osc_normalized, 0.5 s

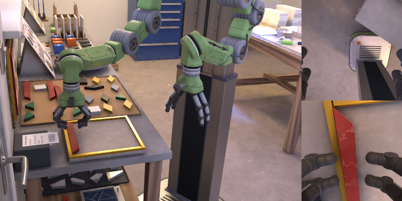R 578 -134 46, 2 0 -100, -82 58 -1, 37, tips 18 -27 131, 18 26 131, -18 26 131, -18 -26 131. L 330 206 137, 0 0 -100, 0 -100 0, 126, tips 18 74 147, 18 -74 147, -18 -74 147, -18 74 147. Base. Camera 1304 841 682, -71 -59 -40, -65 76 5

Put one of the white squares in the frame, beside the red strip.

[-0.432, -0.587, 0.002, 0.002, 0.008, -0.308, 0.20, 0.000, -0.010, 0.004, 0.000, 0.011, 0.006, 0.000, 0.011, 0.003, 0.000, -0.008, 0.003, -0.002, -0.003, 0.001, 0.000, 0.000, 0.000, -1.00, 0.000, 0.000, 0.000, 0.000, 0.000, 0.000, 0.000, 0.000, 0.000, 0.000, 0.000, 0.000, 0.000, 0.000, 0.000]
